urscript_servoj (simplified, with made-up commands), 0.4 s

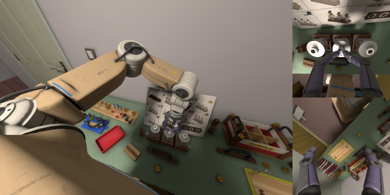R joints 157 46 -123 129 -79 44 104, 282 -316 355, 0 0 -100, 50 87 0, 126, tips 0 -74 146, 0 74 147. L joints 102 7 -113 89 -69 11 -77, 393 117 125, -2 1 -100, 36 -93 -2, 6, tips 0 12 146, 0 -11 146. Torso joints 465. Base. Head 38 42. Camera 90 50 622, 59 45 -67, 61 -79 0
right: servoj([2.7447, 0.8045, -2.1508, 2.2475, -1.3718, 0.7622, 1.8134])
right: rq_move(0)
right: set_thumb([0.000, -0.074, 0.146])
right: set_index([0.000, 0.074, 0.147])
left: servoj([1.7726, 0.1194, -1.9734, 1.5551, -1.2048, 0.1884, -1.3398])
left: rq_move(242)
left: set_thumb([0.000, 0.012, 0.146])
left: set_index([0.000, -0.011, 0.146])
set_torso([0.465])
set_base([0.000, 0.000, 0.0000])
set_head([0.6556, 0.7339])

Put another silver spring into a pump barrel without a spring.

left: rq_move(228)
left: set_thumb([0.000, 0.017, 0.146])
left: set_index([0.000, -0.015, 0.147])
set_base([0.000, 0.000, 0.0002])
